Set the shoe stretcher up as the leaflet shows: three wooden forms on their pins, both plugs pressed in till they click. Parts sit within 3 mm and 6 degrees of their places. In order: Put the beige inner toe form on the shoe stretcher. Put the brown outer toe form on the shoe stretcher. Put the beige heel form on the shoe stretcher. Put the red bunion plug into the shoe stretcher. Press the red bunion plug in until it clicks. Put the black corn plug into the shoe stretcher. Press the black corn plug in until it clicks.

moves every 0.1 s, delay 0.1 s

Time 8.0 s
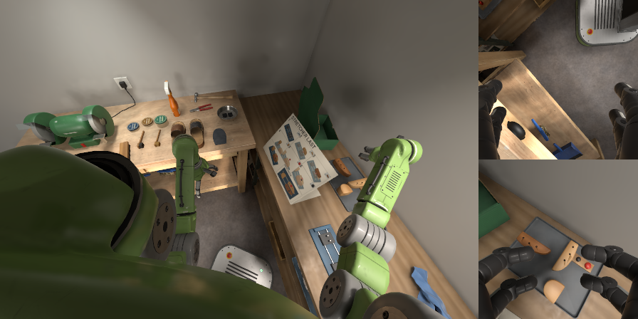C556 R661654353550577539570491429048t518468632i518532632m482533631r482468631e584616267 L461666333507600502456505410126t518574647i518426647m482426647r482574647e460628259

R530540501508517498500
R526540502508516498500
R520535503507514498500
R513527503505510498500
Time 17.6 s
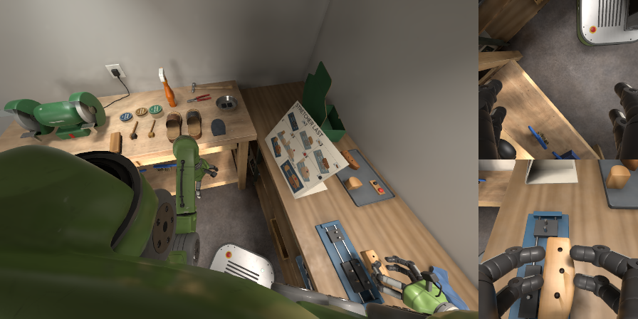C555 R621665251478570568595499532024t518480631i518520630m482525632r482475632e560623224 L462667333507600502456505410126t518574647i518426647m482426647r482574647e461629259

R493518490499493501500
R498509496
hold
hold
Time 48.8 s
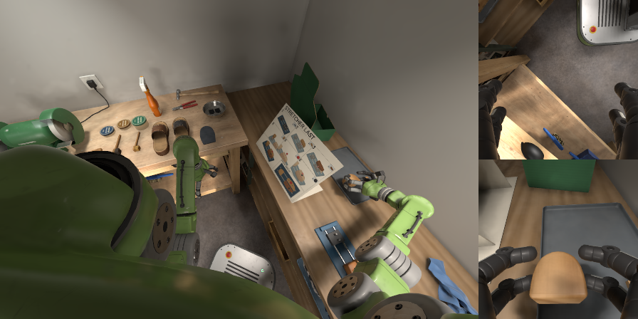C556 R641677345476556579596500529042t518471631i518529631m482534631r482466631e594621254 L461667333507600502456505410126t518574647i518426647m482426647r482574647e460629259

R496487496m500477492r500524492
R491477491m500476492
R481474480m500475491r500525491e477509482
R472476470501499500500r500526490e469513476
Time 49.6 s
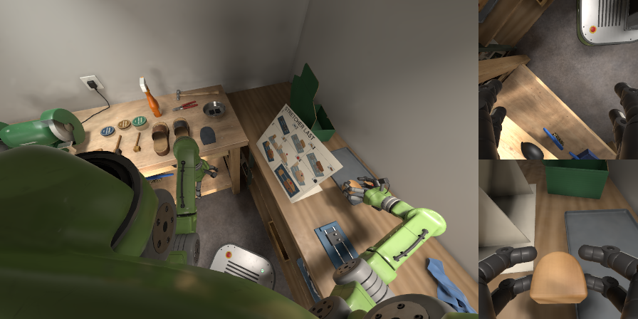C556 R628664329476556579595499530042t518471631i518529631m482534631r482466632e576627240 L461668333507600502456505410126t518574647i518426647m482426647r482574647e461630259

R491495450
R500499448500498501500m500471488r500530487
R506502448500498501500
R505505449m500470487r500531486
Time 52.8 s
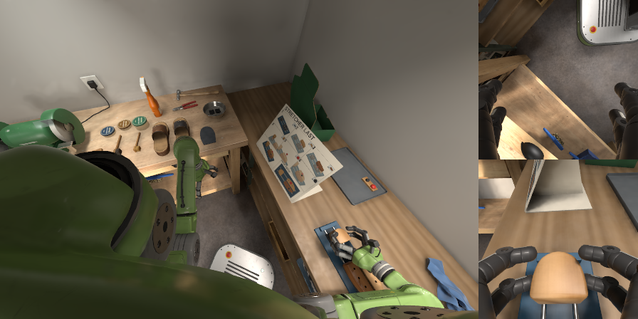C556 R605678281472556578594500534042t518471631i518529631m482534631r482466631e548629225 L462668334507600502456505410126t518574647i518426647m482426647r482574647e461630259

R499501499t500497501i500504501m500470486r500530486
Rt500493506i500509508m500471497r500529497
Rt500488513i500514515m500475510r500525510
Rt500484514i500513512m500481512r500519512
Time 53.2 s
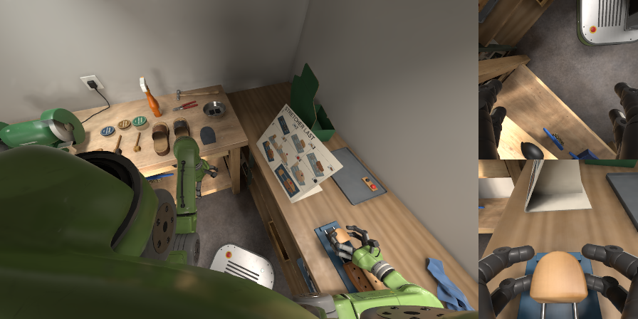C555 R606678281472556578594499534054t518466635i518536636m482534634r482466634e548629225 L462668334507600502456505410126t518574647i518426647m482426647r482574647e461630259

R499502501t500485509i500514507m500491512r500509512
Rm500495506r500504506
Rt500496500i500506501m500499504r500500504
Rm500504501r500495501
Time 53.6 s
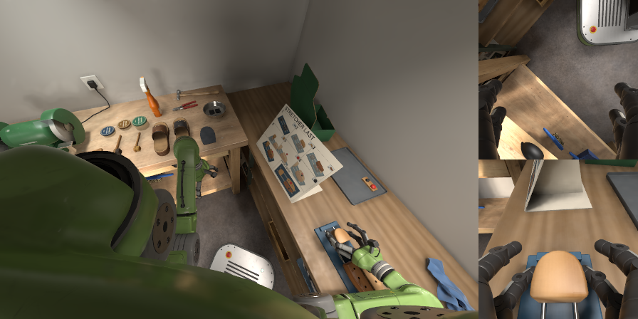C556 R605679281472556578594500534086t518449648i518551646m482533651r482467651e548629225 L462668333507600502456505410126t518574647i518426647m482426647r482574647e461630259

Rt500498500m500508500r500492500
Rt500498500m500513497r500485497
Rt500499500m500515496r500485496
Rm500512496r500488496
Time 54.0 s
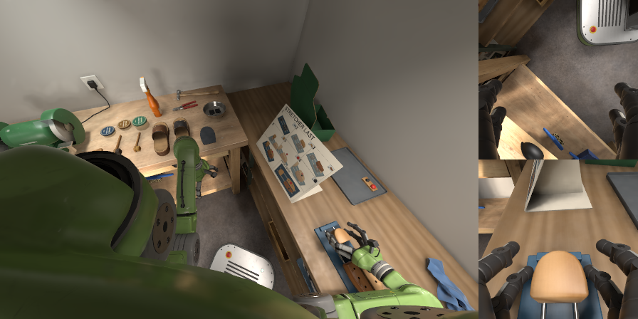C555 R605679281472556578594500534090t518447647i518553647m482545649r482454649e548629225 L462668334507600502456505410126t518574647i518426647m482426647r482574647e461630259

hold
Rt500499500i500501500m500505499r500496499
Rt500498500i500502500m500504499r500496499
Rm500503500r500497500
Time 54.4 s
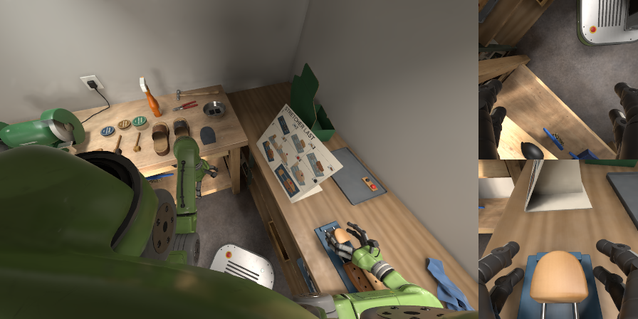C556 R605679281472556578594500534091t518446647i518553647m482553647r482447647e548629225 L462668334507600502456505410126t518574647i518426647m482426647r482574647e461630259

hold
Ri500501500
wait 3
R500487499t500503500i500497500m500498500r500502500
R502474500t500509500i500492500m500492500r500508500
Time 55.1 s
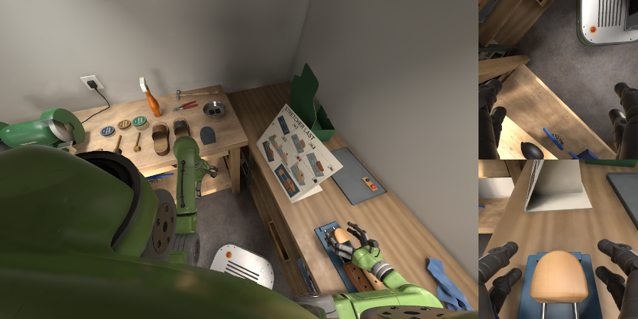C556 R605677281472556578594500534092t518446647i518554647m482555647r482445647e547629225 L462668334507600502456505410126t518574647i518426647m482426647r482574647e461630259

R514471503500502500500t500512498i500488498m500489499r500511499
R528475508500504500500i500488494m500488496r500511496
R539482512500505500500t500505497i500487488m500488490r500512490
R545488516500506500500t500503496i500488486m500487485r500513485
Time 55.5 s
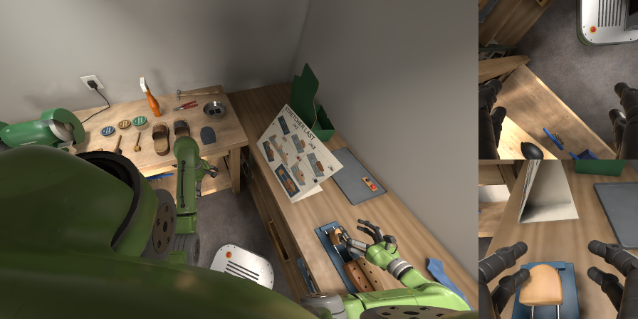C555 R617666285476556579596500529064t518458644i518538640m482540642r482460642e555627226 L462668334508600502456505410126t518574647i518426647m482426647r482574647e461630259

R546492520499507500500t500505493i500489490m500489488r500512488
R543494525499508499500t500509489i500491495m500490493r500511493
R536496532499512499500t500511490i500498499m500497498r500503498e518505507
R528498538498516499500i500497500m500496500r500504500
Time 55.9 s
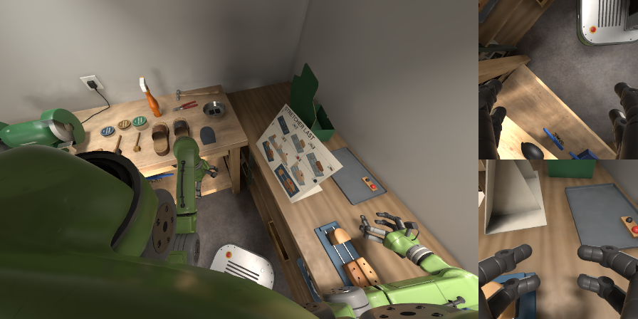C555 R635663296486557581599501517042t518468633i518527631m482527630r482473630e568627229 L461668334507600502456505410126t518574647i518426647m482426647r482574647e460629259

R524500540498518499500t500506497i500498500
R525503539498519499500t500497503i500495499m500495499r500505499
R528508537498519499500t500507497i500485494m500485494r500515494
R531511536498519499500t500503498i500497499m500497499r500503499
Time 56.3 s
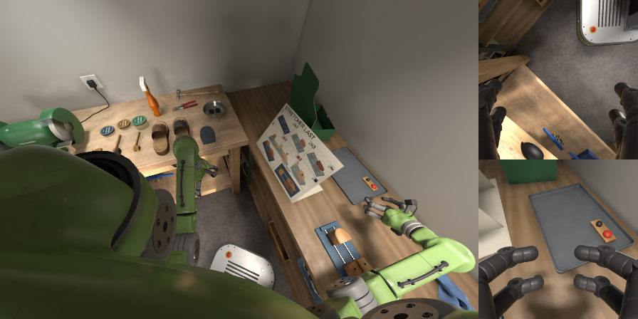C556 R645664312504560580600501495036t518471633i518523630m482523630r482477630e571627232 L462667333507600502456505410126t518574647i518426647m482426647r482574647e461629259

R533512535498518499500t500503499i500504502m500504502r500496502
R534513533498517499500
R535515531499516499500
R535517530499515499500
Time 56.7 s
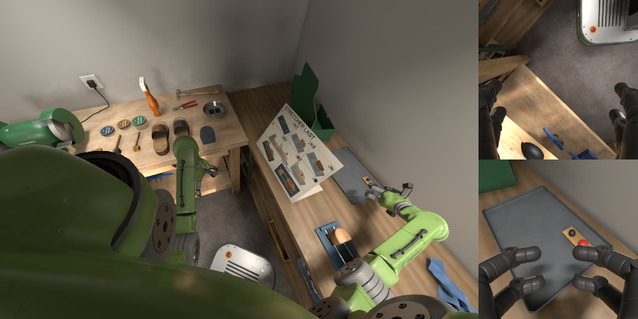C556 R660670327523562575596501471032t518475631i518523631m482524631r482476631e578627240 L461667333507600502456505410126t518574647i518426647m482426647r482574647e460629259

R533519528498514500500
R530520525498513500500
R524519520499511499500
R518516515499509499500
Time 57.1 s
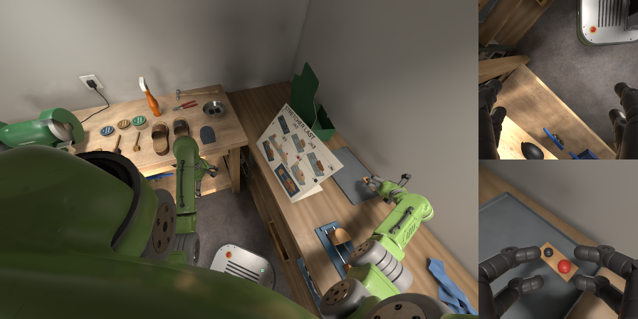C556 R675678339536564568588501453033t518475631i518524631m482525631r482476631e590623251 L461667333507600502456505410126t518574647i518426647m482426647r482574647e460629259

R509510507
hold
hold
hold
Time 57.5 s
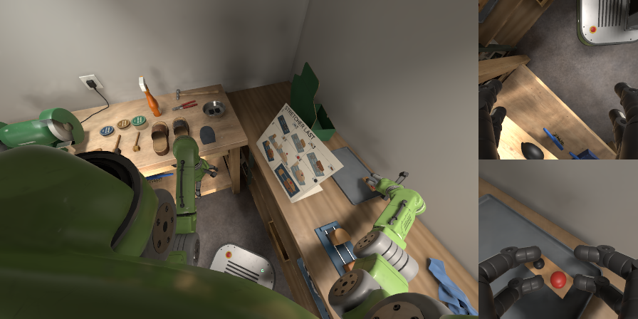C556 R679682342540564566585500448033t518475631i518524631m482525631r482476631e594621256 L461667333507600502456505410126t518574647i518426647m482426647r482574647e460629259

hold
hold
R501507503
R502514505
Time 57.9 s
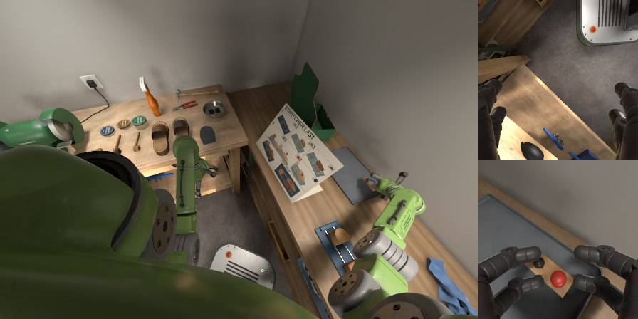C556 R679683343540564565585500448033t518475631i518524631m482525631r482476631e595620257 L461667333507600502456505410126t518574647i518426647m482426647r482574647e461629259

R502516504
R500514501500501500500
R499508499
hold
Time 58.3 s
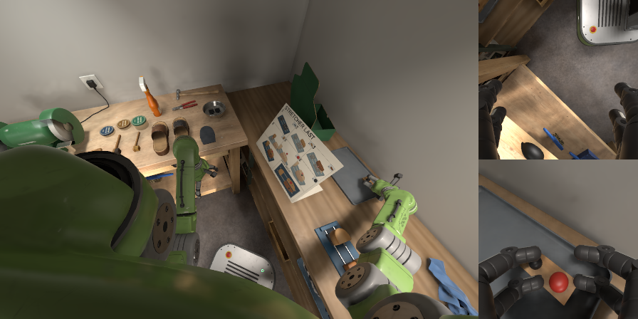C556 R679689344540564565585500447033t518475631i518524631m482525631r482476631e597620259 L461667333507600502456505410126t518574647i518426647m482426647r482574647e460629259

hold
Rt500504500i500497500m500497500r500503500
Rt500507500i500495500m500491500r500505500
Ri500495500m500495500r500505500
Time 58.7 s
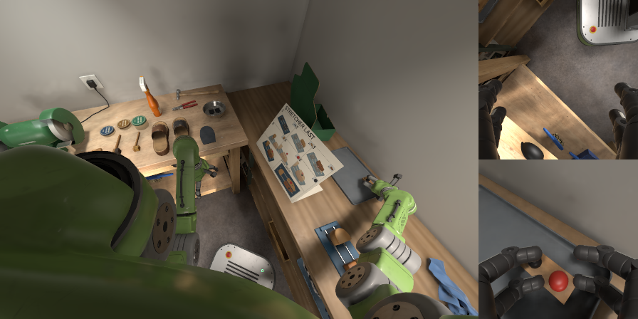C556 R680689344540564565585500447027t518479631i518522631m482522631r482478631e597620259 L461667333507600502456505410126t518574647i518426647m482426647r482574647e460629259

Ri500495500m500495500r500505500
Ri500495500m500496500r500505500
Rt500502500i500495500m500496500r500505500
Rt500503500m500499500r500501500
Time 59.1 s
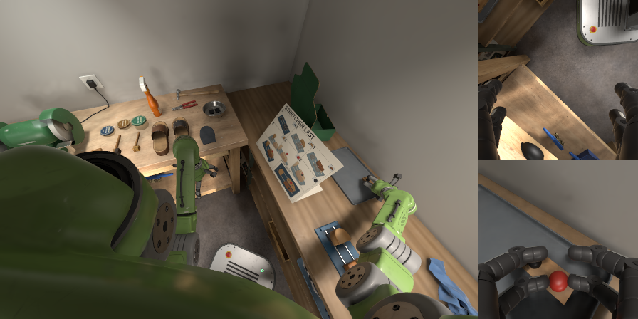C556 R680689344540564565585500447017t518483631i518516631m482517631r482483631e597620259 L461667333507600502456505410126t518574647i518426647m482426647r482574647e460629259

Rt500500499i500497499m500496498r500504498
Rt500501498i500496497m500493497r500506497
Rt500502498i500495497m500492496r500508496
Ri500495498
Rt500503499i500496499m500491496r500509496
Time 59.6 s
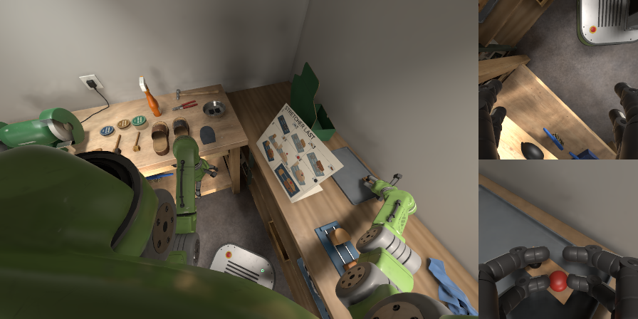C556 R680689344540564565585500447011t518485629i518512629m482517631r482483631e597620259 L461667333507600502456505410126t518574647i518426647m482426647r482574647e460629259

Ri500497499m500490496r500510496
R499496499t500502499i500497499m500489495r500511495
R499494499t500499502i500506503m500497499r500503499
R499490500r500504499
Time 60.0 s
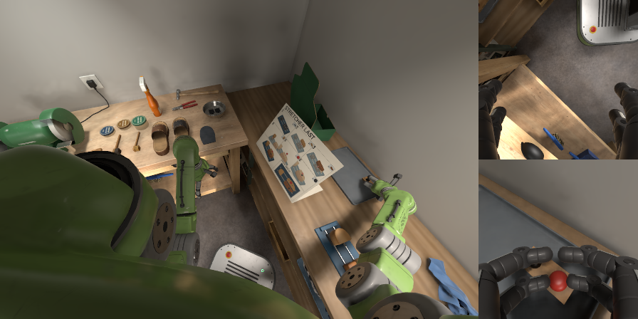C556 R679688344540564565585500447003t518488628i518507627m482516631r482483631e597620259 L461667333507600502456505410126t518574647i518426647m482426647r482574647e460629259

R499487500r500505499
R499486499m500496499
R499488499m500496498r500506498
R500492500m500495498
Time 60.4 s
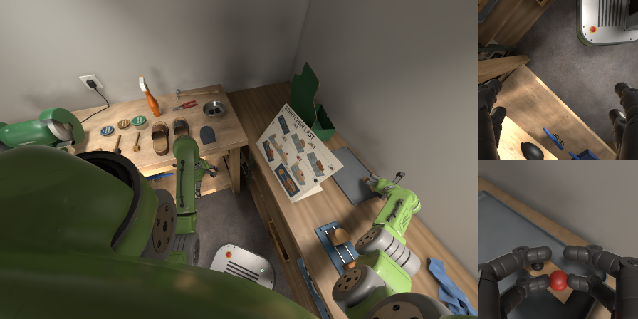C556 R679684344541564565585500447011t518486631i518514630m482517632r482483632e595620258 L461667333507600502456505410126t518574647i518426647m482426647r482574647e460629259

Rr500506497
Rm500494497
R499499499r500507497
Rm500493497r500507496
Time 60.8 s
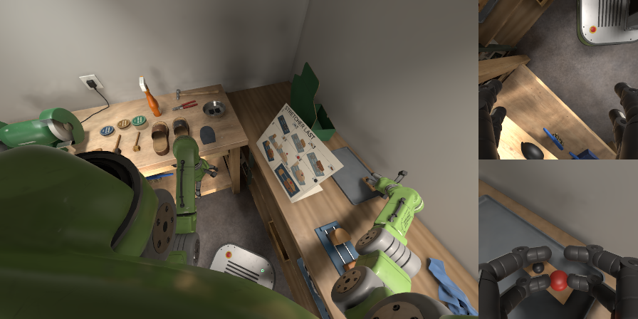C556 R680683344540564565585500447012t518486631i518514630m482517632r482483632e595619258 L461667333507600502456505410126t518574647i518426647m482426647r482574647e460629259

R498497498r500508496
R497487496500499500500m500492496
R494476491500498500500
R487472478500498500500m500491495r500509495
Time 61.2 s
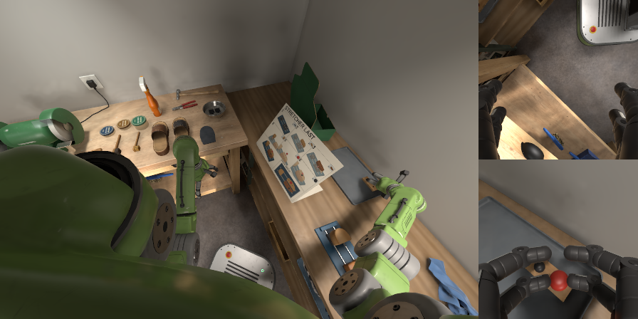C556 R678678342540564566586500448012t518486631i518514630m482517632r482484632e593620256 L461667333507600502456505410126t518574647i518426647m482426647r482574647e460629259

R480475466500497500500
R477479460500496500500m500490495
R476483456500496500500r500510494
R477487454500496500500
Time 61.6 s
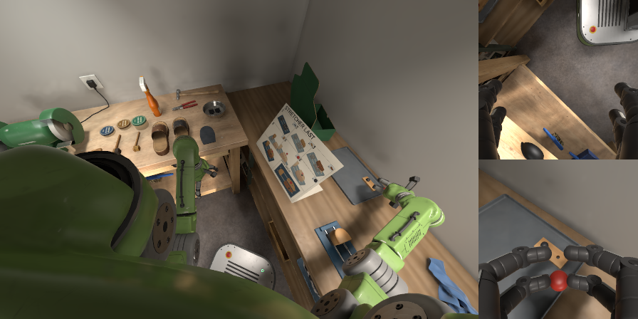C556 R670668326537564567588499452012t518486631i518514630m482517632r482483632e581624243 L461667333507600502456505410126t518574647i518426647m482426647r482574647e461629259

R480489453501496501500m500489494r500511494
R484491452501496501500r500511494
R488493450500495500500m500488494
R493495448500495500500r500512493e487504484 Le500499500
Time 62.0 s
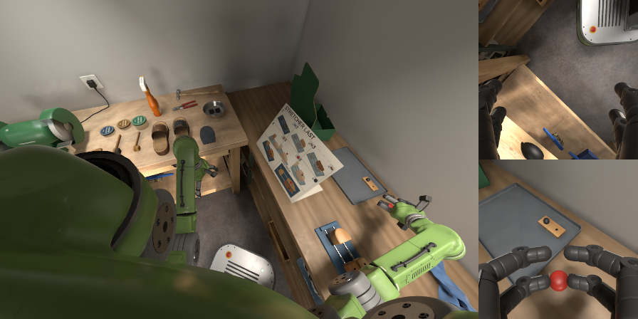C556 R663664305533564569590500457012t518486631i518514630m482517632r482483631e571625233 L462667333507600502456505410126t518574647i518426647m482426647r482574647e461629259

R497496447500495501500m500487493
R499498447500496501500
R499499447500496500500m500486493r500513493
R498500447500496500500m500486492r500513492
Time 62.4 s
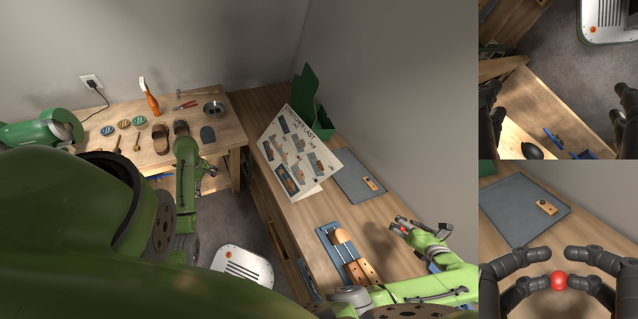C555 R662663285529564571593500462012t518486631i518514630m482517632r482483631e568626229 L462667334507600502456505410126t518574647i518426647m482426647r482574647e461629259

R495500447499497500500r500514492
R490501448499497500500m500485492
R483502451500497500500
R472503458500497501500m500484491r500515491
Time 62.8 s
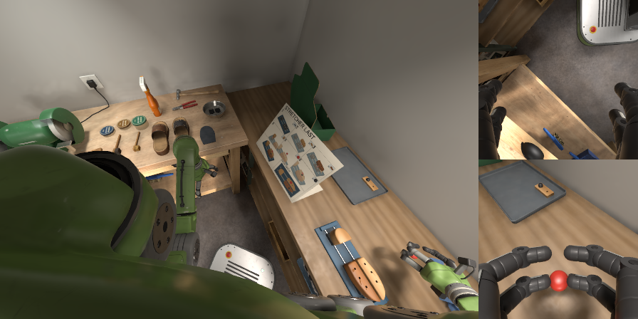C555 R658663260526564572594499467012t518486631i518514630m482517632r482483631e565625224 L461667334507600502456505410126t518574647i518426647m482426647r482574647e461629259

R463503465
R456503474500498500500
R451504481500497500500m500483490r500516491
R450505489r500516490
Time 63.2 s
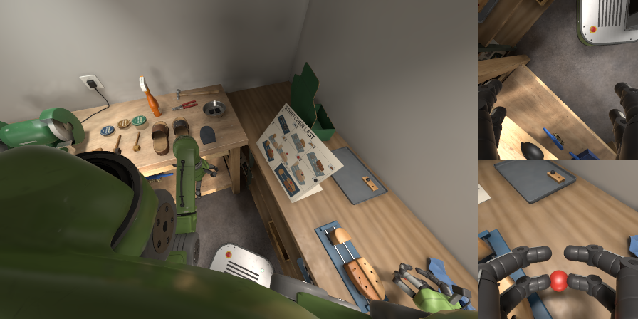C555 R640665248524564573595499469012t518486631i518514630m482517632r482483631e552624226 L462667334507600502456505410126t518574647i518426647m482426647r482574647e461629259

R454506495500498501500
R465510498m500482489r500517490
R477513500
R489509501m500481489r500517489
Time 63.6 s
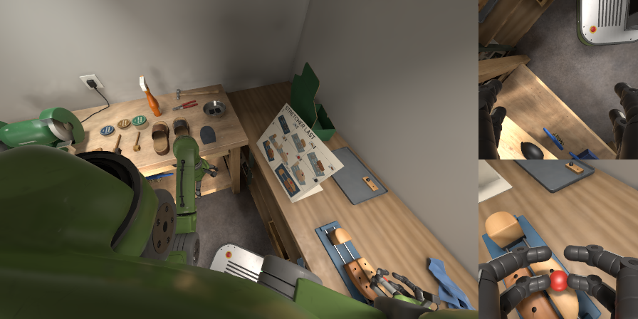C556 R625669246523564573596500471012t518486631i518514630m482517632r482483631e541622231 L462667334507600502456505410126t518574647i518426647m482426647r482574647e461629259

R497504500r500518489
Rm500481488
Rm500480488
Rr500519488
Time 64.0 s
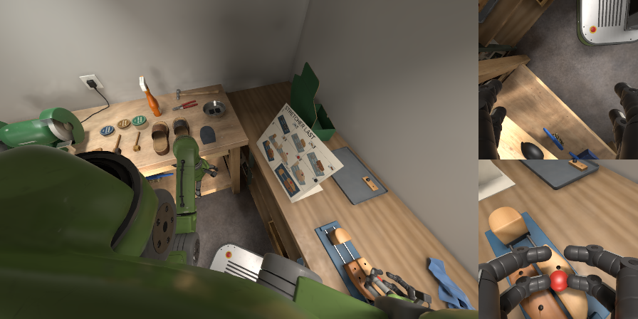C555 R624670247522564573596500471012t518486631i518514630m482517632r482483631e540623231 L462667334507600502456505410126t518574647i518426647m482426647r482574647e461629259

Rm500480487
R500501503m500479487
R502502507
R502503508m500479486r500520487
R502503508m500478486
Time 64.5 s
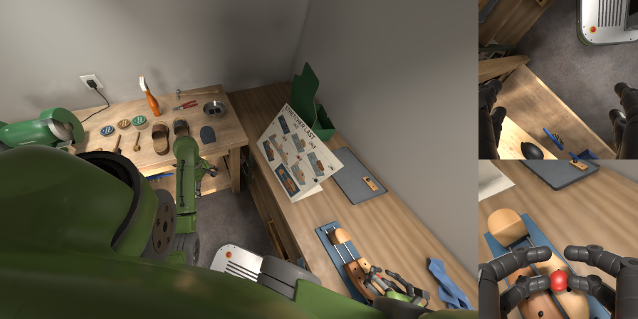C555 R625671249522564573596500471012t518486631i518514630m482517631r482483631e540623231 L462667334507600502456505410126t518574647i518426647m482426647r482574647e461629259

R502503508r500521487
R502503508m500478485
R501504504m500477485r500521486
R500503501
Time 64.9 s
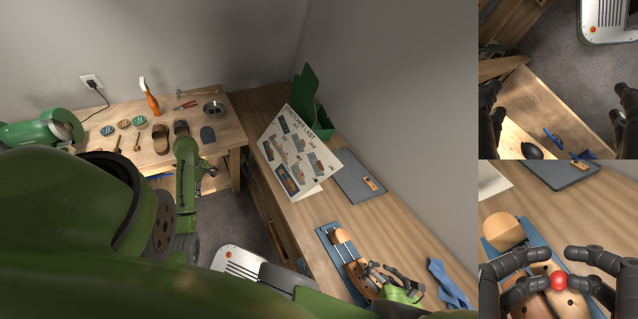C555 R626672252522564573596500471012t518486631i518514630m482517631r482483631e539624230 L462667334507600502456505410126t518574647i518426647m482426647r482574647e461629259

R500503500r500522485
R500503499m500476484
R500503499
R500503500r500523485
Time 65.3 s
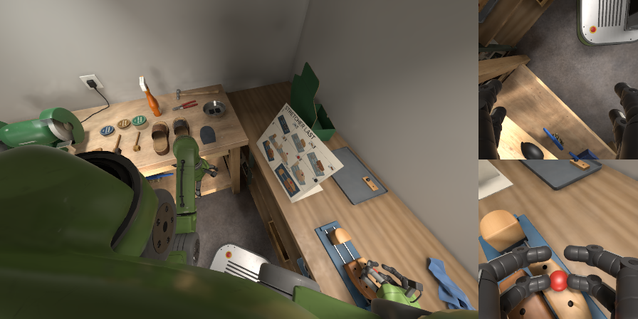C555 R626674252522564573596500471012t518486631i518514630m482517631r482483631e539624230 L462667334507600502456505410126t518574647i518426647m482426647r482574647e461629259

R499503500m500476483
R499502499m500475483r500523484
R500501499r500524484
Rm500475482
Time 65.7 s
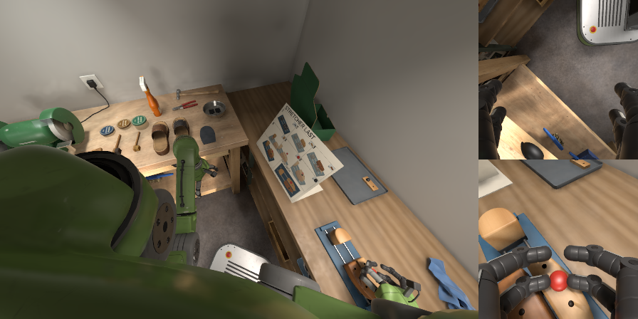C555 R626675252522564573596500471012t518486631i518514630m482517631r482483631e539624230 L462667334507600502456505410126t518574647i518426647m482426647r482574647e461629259

Rm500474482r500524483
hold
Rm500474481r500525483
R499501500
Rt500496500i500504500m500476482r500522483
R500501499t500491500i500509500m500482484r500517485
Rt500487500i500513500m500487485r500511486
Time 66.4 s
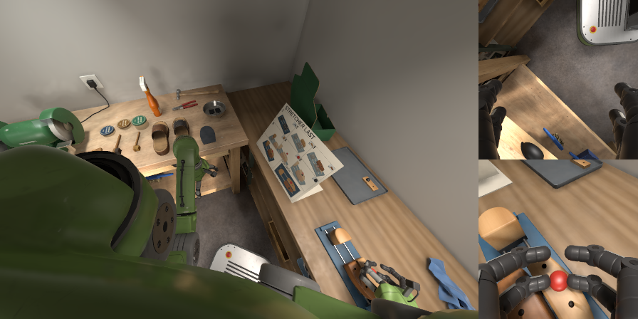C555 R625675252522564573596500471019t518482631i518517631m482516630r482483631e539625230 L462667334507600502456505410126t518574647i518426647m482426647r482574647e461629259

Rm500489487r500510488
Rt500495500m500491490r500509490
Rm500493493r500508492
Rm500495495r500507494
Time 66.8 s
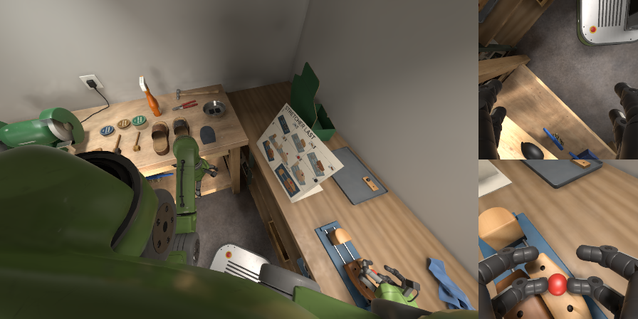C556 R626675252522564573596500471039t518472631i518527631m482517625r482481626e539625230 L462667333507600502456505410126t518574647i518426647m482426647r482574647e461629259

Rm500497497r500505496
Rm500498499r500504498
Rm500500501r500502499
Rm500502502r500501500
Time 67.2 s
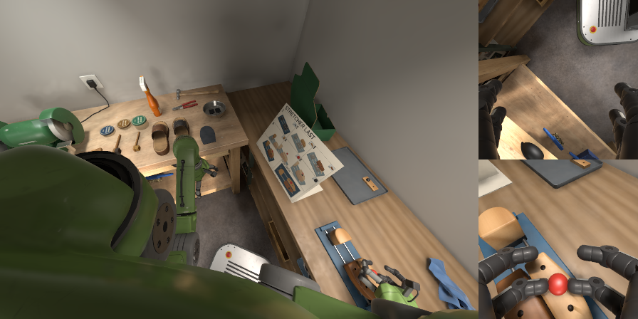C556 R626675252522564573596500471039t518472631i518528631m482517625r482482625e539625230 L462667333507600502456505410126t518574647i518426647m482426647r482574647e461629259

Rm500504503r500499502
Rt500503500i500498500m500503503r500498503
Rt500498500i500502500m500509504r500490505
Rm500509503r500490504
